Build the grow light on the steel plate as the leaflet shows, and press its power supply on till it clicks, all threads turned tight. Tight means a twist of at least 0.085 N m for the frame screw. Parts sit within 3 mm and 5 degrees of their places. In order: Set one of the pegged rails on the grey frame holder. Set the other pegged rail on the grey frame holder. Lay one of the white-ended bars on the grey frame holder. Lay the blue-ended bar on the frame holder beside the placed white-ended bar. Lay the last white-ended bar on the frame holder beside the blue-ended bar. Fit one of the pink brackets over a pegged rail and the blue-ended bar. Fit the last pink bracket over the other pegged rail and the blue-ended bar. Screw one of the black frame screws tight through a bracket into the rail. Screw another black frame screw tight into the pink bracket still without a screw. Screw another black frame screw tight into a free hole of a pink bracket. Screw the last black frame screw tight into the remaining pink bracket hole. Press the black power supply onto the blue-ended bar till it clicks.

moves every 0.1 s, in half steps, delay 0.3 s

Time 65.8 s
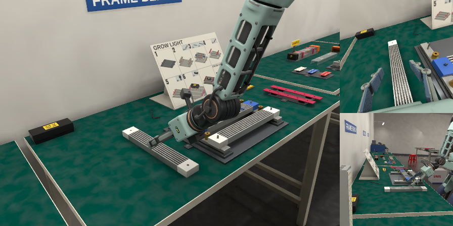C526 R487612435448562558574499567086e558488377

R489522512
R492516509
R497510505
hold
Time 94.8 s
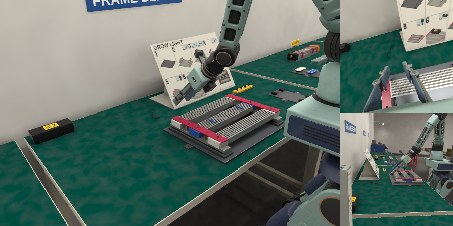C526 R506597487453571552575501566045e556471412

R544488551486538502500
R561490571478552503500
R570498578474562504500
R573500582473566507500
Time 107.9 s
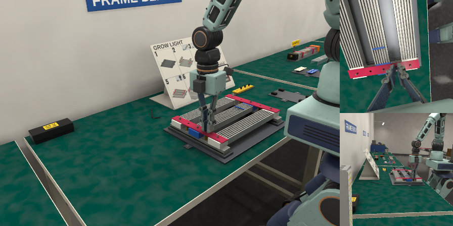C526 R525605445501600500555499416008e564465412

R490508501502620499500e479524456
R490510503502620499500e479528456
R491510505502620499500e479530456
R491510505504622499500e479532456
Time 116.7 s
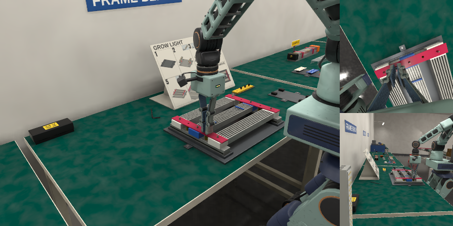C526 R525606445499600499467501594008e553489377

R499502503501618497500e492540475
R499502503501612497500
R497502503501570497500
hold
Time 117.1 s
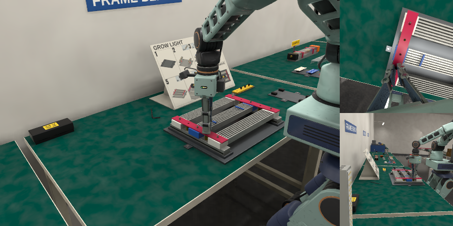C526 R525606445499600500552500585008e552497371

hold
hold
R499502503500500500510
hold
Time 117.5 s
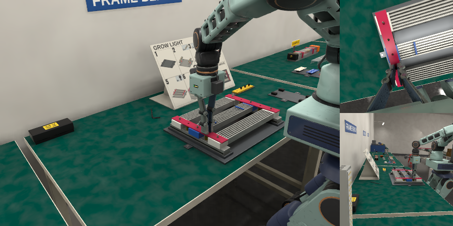C526 R525606445500600500576500565008e551499370

hold
hold
R499500503501472502500
R499498503501424502500e504480511
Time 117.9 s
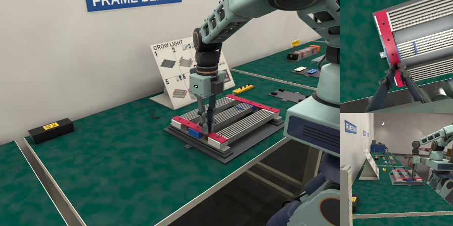C526 R524606445500600500576500565017e551499370

R499498503501390502500
R500500500500380500500e507464523
R504500499498380501500e507464527
R502500499499380503500
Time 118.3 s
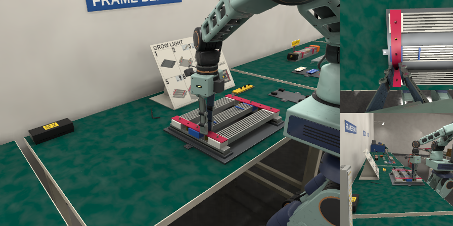C526 R524606445499600501538500593018e552495372

R502500499499380503500e510462530
R500498500501382502500
R497500499501382502500
R500500500500380500500e510464537
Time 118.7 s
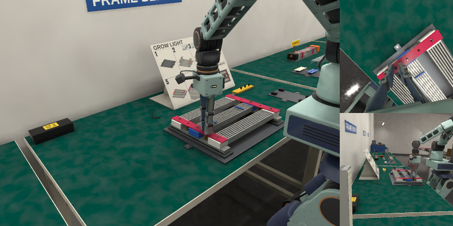C526 R524606445499600500450500587018e554487379

R500498500498380501500
R500498500499380503500e513466540
R502500499499384503500
R502500499501384502500
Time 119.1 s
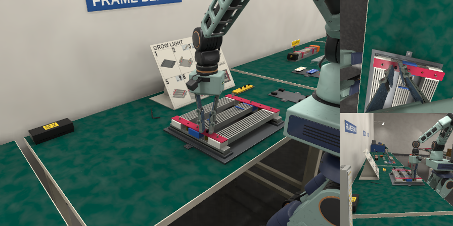C526 R524606445500600499401500515018e556478387

R500500500501382502500e514472542
R500500500498382501500
R500500500498380501500e512478542
R501498502499382503500
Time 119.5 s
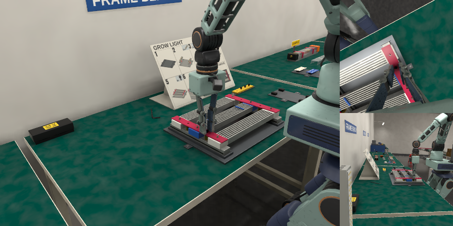C526 R524606445500600500426500433018e559472396

R502498499501380502500
R500500500501382502500e512484538
R500500500498382501500
R500500500498382501500
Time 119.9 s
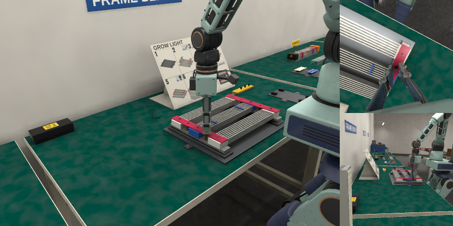C526 R524606445500600500507500400018e562467406

R500498500499382503500e511488534
R502500499501382502500
R500500500501382502500
R501500502498384501500
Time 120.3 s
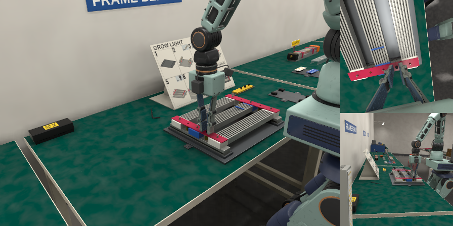C526 R524606445500600500583500444018e565464415

R501500502498384501500e509496533
R500504500498382501500
R499506498498408501500
R500502500501456502500
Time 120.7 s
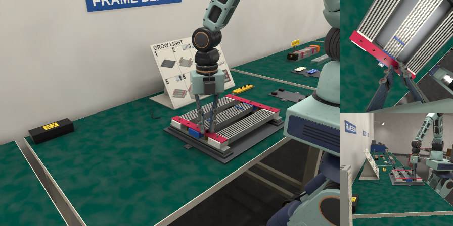C526 R524606445500600500592500540018e567462422

R502502499500490500482
R501502497500500500500
hold
hold
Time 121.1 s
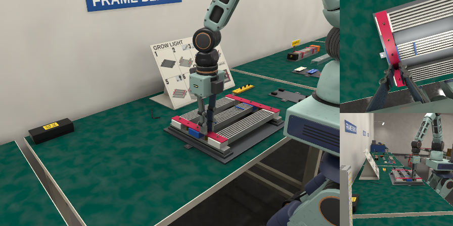C526 R524606445500600500575500566011e568462426

hold
hold
R498500501500528500500
R498500501500574500500
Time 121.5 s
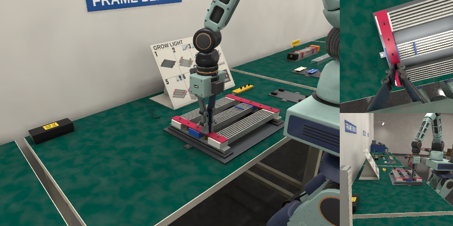C526 R524606445500600501576500566008e568462426

R500500500501606497500e489506466
R498500501501618497500
R498500501502620499500e486508458
R498500501502618499500
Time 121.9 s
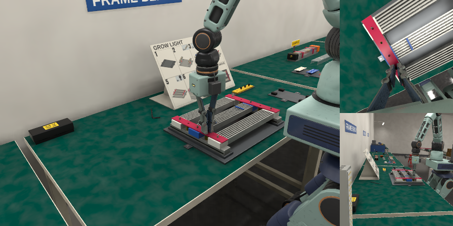C526 R524606445500600500597500524008e566463422

R497500499501618497500
R497500499499616498500e487514460
R497500499499618498500
R497500499501620497500
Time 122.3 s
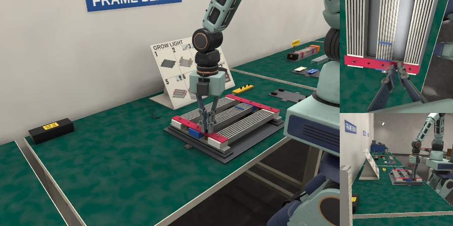C526 R525606445500600501579500439008e564464414

R496502501501620497500e484520457
R496502501499618498500
R496502501499620498500e483524455
R496502501499620498500
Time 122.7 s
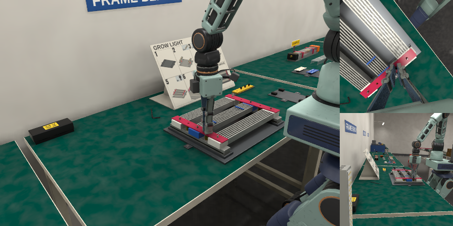C526 R525606445500600500502500400008e562468405

R496502501501620497500e483530453
R496502501501622497500
R496502501499618498500e481534456
R497502503499618498500
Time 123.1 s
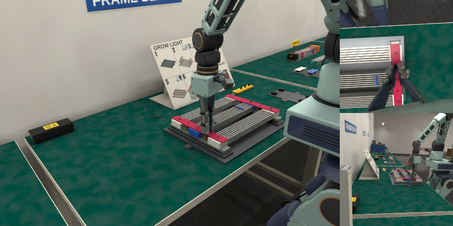C526 R525606445500600500416500446008e559473395

R497502503501622497500e484538457
R497502503501620497500
R497502503501620497500e485540461
R497502503501620497500
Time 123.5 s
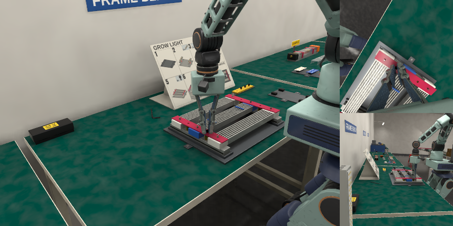C526 R525606445500600500402500521008e556480386

R497502503502618499500e488542464
R499502503502618499500
R497502503501620497500e488542470
R497502503499620498500
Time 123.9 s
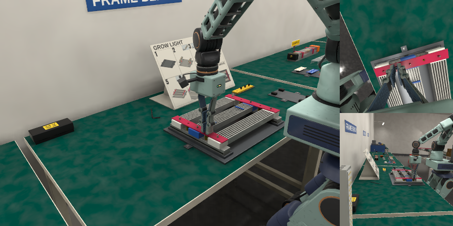C526 R525606445499600500465500594008e554488378

R499502503499618498500e488540477
R499502503501618497500
R499504503501594497500
R499504503500546500500
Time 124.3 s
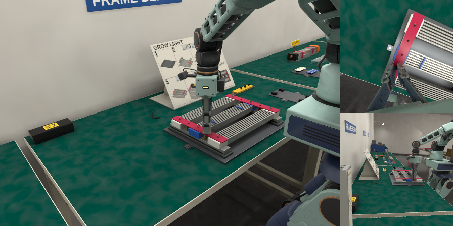C526 R525606445499600500551500586008e552496372

R497502503500512500500
hold
hold
R499502503500498500510
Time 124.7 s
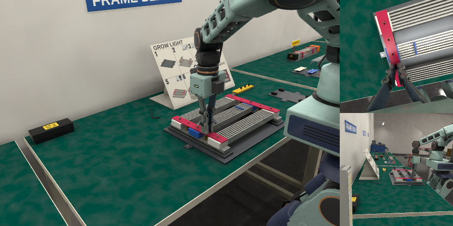C526 R525606445500600500576500565008e551499370

hold
hold
R501504502
R503502501500472500500e500500500
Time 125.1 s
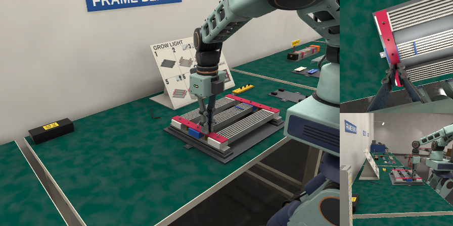C526 R524606445500600500576500565018e551499370

R503500501500424500500
R502498499500392500500
R500498500499382503500e509462522
R502500499499380503500
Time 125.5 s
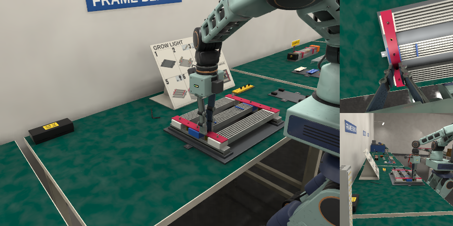C526 R524606445500600500557500582019e552497371

R502500499501380502500
R500500500501382502500e509464529
R500500500498382501500
R500500500498380501500e509464535
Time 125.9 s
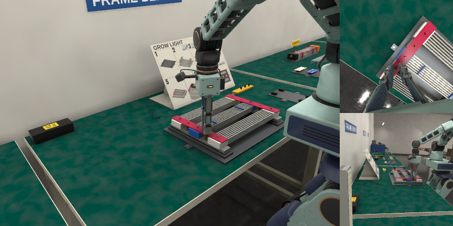C526 R524606445499600500461499592019e554489377

R500498500499380503500
R502498499501382502500e514464536
R500500500501382502500
R500500500499382503500e511468541
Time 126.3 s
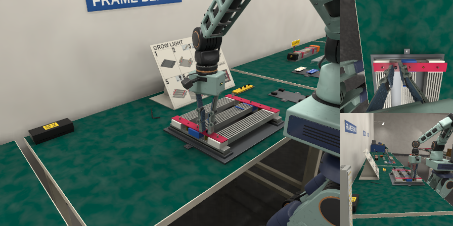C526 R524606445500600499407500537019e556481385

R500498500499382503500
R502500499500382500500
R500500500500382500500e514476542
R500500500498382501500
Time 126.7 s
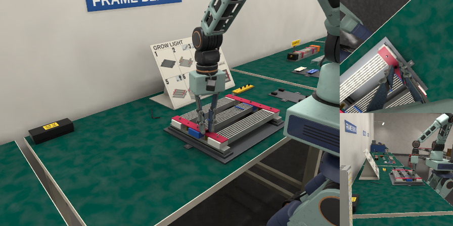C526 R524606445500600500413499450019e559473394

R500498500499382503500e514478542
R500498500499382503500
R502500499498382501500
R500500500498380501500
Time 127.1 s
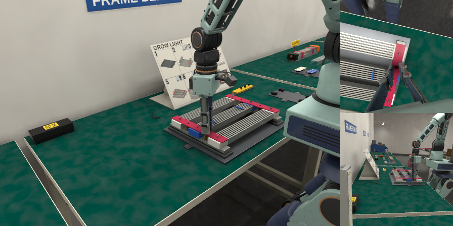C526 R524606445500600500485500401019e561468403

R500500500499382503500e514488536
R500500500501382502500
R502500499501380502500
R501498502499382503500
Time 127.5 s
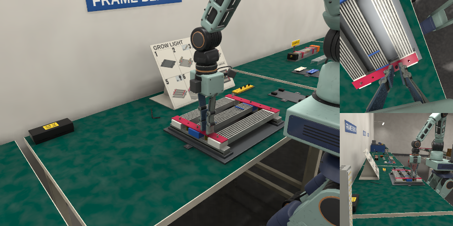C526 R524606445500600500575500434019e564465412

R501500502498382501500e509492533
R498502501498384501500
R499506498498382501500
R501506502501408502500
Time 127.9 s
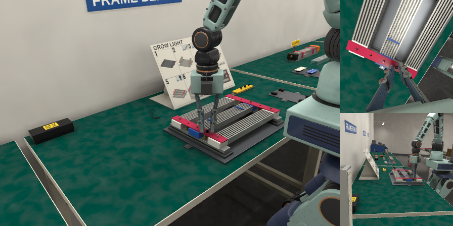C526 R524606445500600500600500507019e567463420

R502502499501458502500
R501502497500490500482
hold
hold
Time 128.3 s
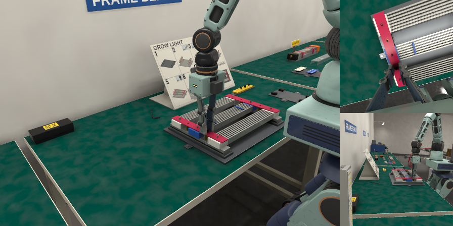C526 R524606445499600501576500565019e568462426

hold
hold
hold
R500500500500526500500
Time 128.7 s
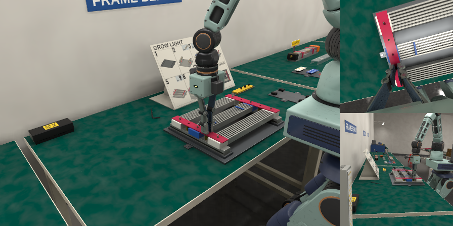C526 R524606445500600501576500565009e568462426

R500502500500574500500e490504476
R500502500499608498500
R500502500501618497500
R499502498501618497500e486510458
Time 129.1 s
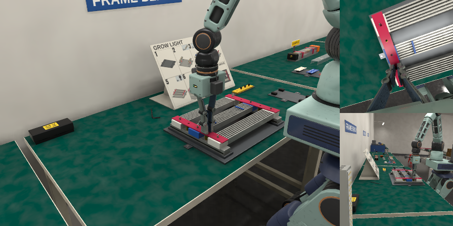C526 R524606445500600500590500544008e567462424

R497502499501620497500
R497502499501620497500
R497502499499620498500e485514461
R497502499499618498500
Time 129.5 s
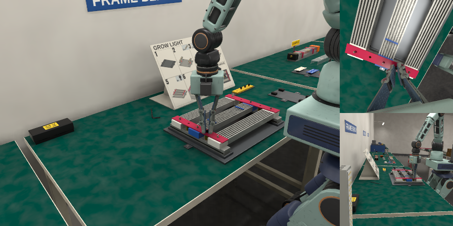C526 R525606445500600500591500458008e565464416

R496502499501620497500
R496502499501620497500e483520455
R496502499499620498500
R496502501501620497500e483524453
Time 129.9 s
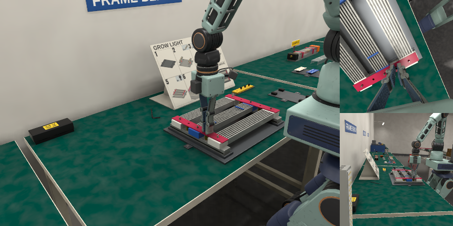C526 R525606445501600500523500403008e562467407

R496502501501620497500
R496502501501618497500e483530453
R496504501500620500500
R497504503502622499500e483536453
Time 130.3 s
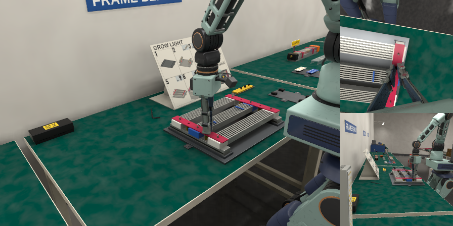C526 R525606445500600500439500421008e559471398

R497504503501620497500
R497504503501618497500e482540457
R497504503499620498500
R497504503499620498500e483542461
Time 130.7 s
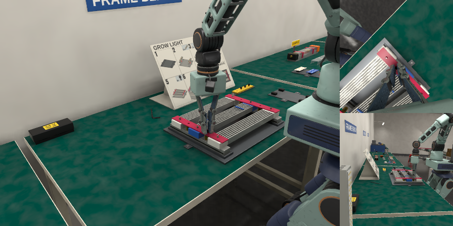C526 R525606445500600500400500498008e557478388

R497504503501622497500
R497504503501622497500e486544464
R499504503501620497500
R499504503501620497500e488542470
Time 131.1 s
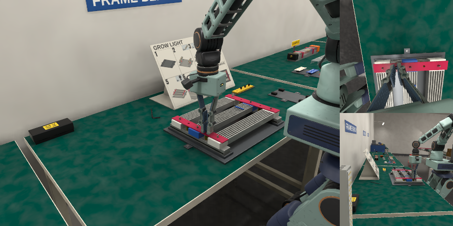C526 R524606445500600500437500577008e554486379

R499504503501620497500
R499504503499618498500e488540477
R499504503499620498500
R499504503499592498500
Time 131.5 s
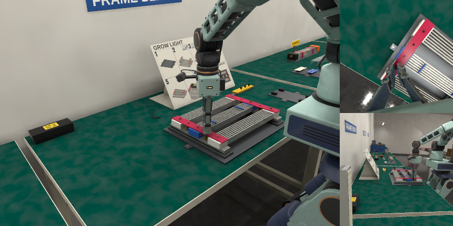C526 R524606445500600500532500595008e552494373

R499504503499546498500
hold
R498504501500502500500
hold
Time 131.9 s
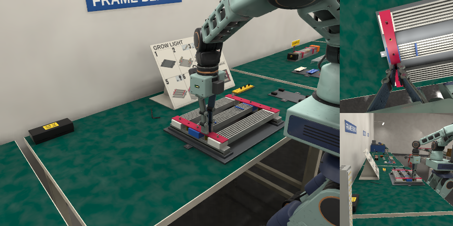C526 R525606445500600500575500566008e551499370

hold
R498504501500500500510
Re497508497
hold
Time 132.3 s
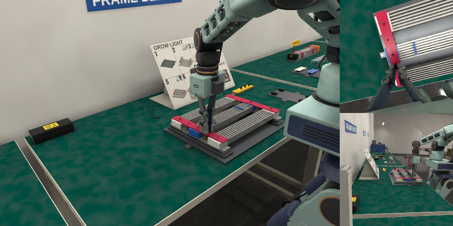C526 R525606445500600500576500565008e551499370

hold
R501502502500472500500
R501498502500424500500
R500498500500390500500e508468518
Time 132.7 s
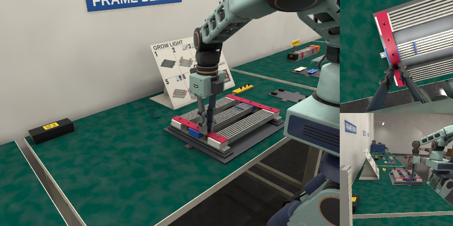C526 R524606445499600501575500566018e551500369

R500498500499382503500
R500498500499380503500e508464525
R500498500501380502500
R499500498501380502500
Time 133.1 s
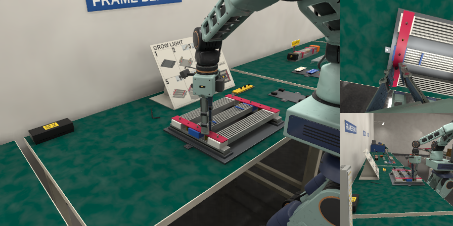C526 R524606445499600500505500600019e553493374

R502500499500380500500e509462533
R501500502498382501500
R500500500499382503500e510466537
R500500500499382503500
